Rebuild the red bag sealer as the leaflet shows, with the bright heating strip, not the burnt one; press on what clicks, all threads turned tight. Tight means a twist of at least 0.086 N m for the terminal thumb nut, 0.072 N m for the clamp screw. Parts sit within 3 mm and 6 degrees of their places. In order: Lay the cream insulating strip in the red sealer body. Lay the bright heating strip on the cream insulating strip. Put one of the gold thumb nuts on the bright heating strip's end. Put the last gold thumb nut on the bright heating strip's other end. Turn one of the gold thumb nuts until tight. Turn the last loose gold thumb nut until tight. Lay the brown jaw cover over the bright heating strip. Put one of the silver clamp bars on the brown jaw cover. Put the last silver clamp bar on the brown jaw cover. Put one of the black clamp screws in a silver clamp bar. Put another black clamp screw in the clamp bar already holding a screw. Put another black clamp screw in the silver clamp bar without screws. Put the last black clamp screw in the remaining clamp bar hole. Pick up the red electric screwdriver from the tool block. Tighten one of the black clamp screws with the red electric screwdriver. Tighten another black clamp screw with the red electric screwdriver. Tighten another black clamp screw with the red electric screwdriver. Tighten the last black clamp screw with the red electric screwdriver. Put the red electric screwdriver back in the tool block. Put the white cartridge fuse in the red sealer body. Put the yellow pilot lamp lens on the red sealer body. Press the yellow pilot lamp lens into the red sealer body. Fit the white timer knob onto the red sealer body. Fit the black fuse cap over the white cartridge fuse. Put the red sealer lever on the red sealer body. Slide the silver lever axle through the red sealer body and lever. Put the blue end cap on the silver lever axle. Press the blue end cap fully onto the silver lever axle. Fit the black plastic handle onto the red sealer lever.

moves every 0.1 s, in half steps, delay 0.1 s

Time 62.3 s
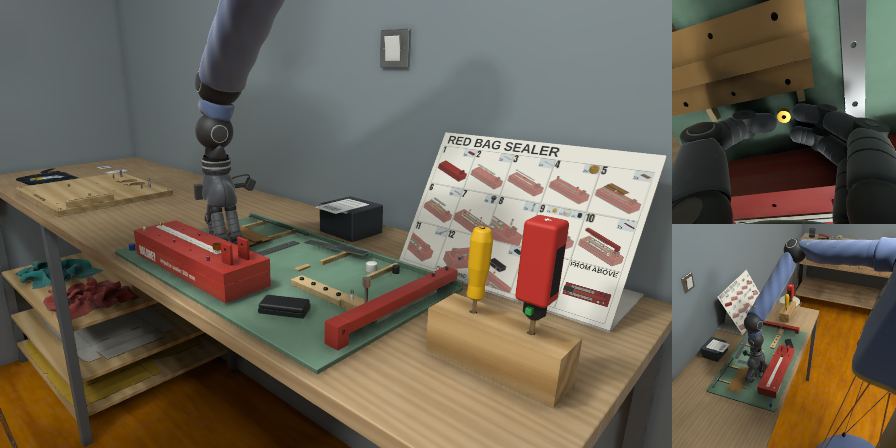C517 R435593520498600505545506411013t500482658i515518660m485517660e481443439

Rt500503500i500496500m500496500
Ri500496500
Rt500499500i500501500m500500499
Rt500499499i500500499m500500499
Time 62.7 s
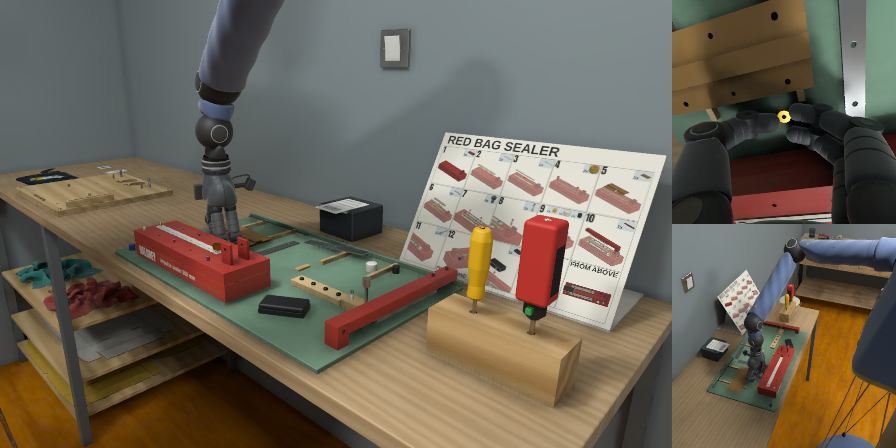C517 R435592520498600505544506411008t500483658i515515660m485514660e481443439

hold
Rt500501499i500498499m500498500
Ri500498500
hold
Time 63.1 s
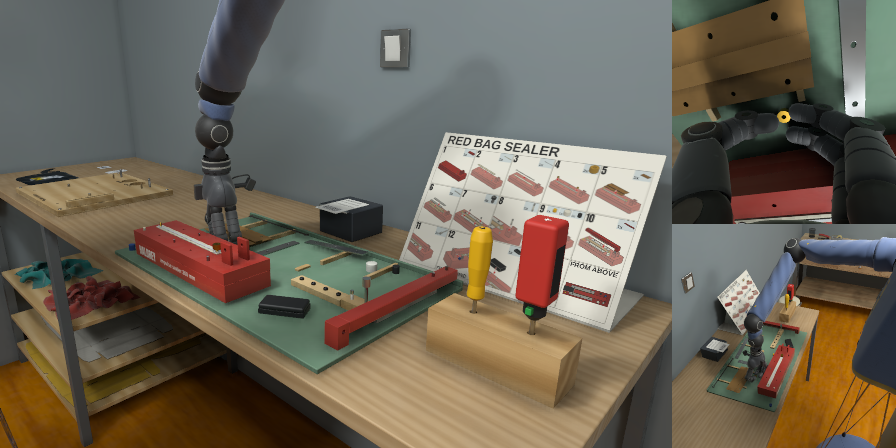C517 R435593520498600505544506411008t500483657i515514659m485513659e481443439

Rt500501500
hold
R496490500
R496482500t500501500
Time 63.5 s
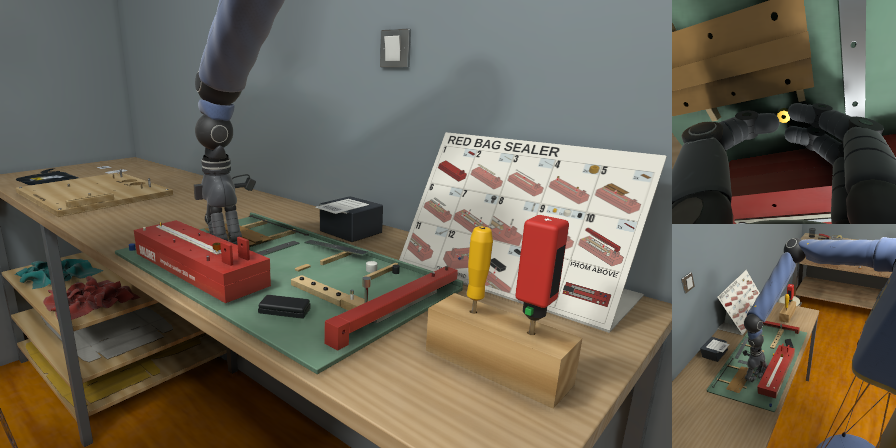C517 R435592520498600505545506411008t500483658i515514660m485512659e481443439

R498480501
R498478501i500498499
R498462501t500501500
R496446500500504500500
